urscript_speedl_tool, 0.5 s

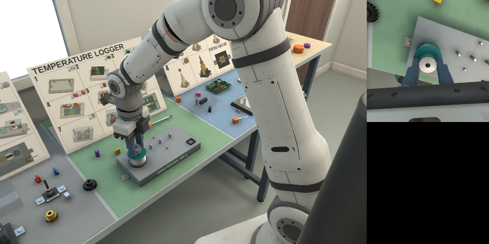R -148 555 606, 0 100 0, 43 0 90, 30. Camera 644, -1 60 80, 100 1 0

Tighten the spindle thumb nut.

speedl(in_tool([0.000, 0.000, 0.000, 0.00, 0.00, -0.03]), a=5)
rq_move(160)
